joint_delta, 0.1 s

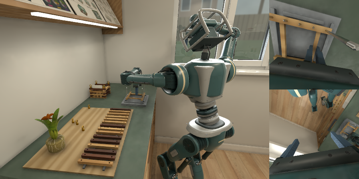R joints 161 39 -112 97 -34 109 -123, 302 -183 458, 0 0 -100, 0 100 0, 110. L joints 83 32 -87 77 -96 88 96, 549 180 58, 0 1 -100, 78 -63 0, 11. Torso joints 380. Base. Camera -574 776 550, 84 -43 -34, -46 -89 -2

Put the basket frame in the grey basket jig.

L500502500503496497504489 B500500500
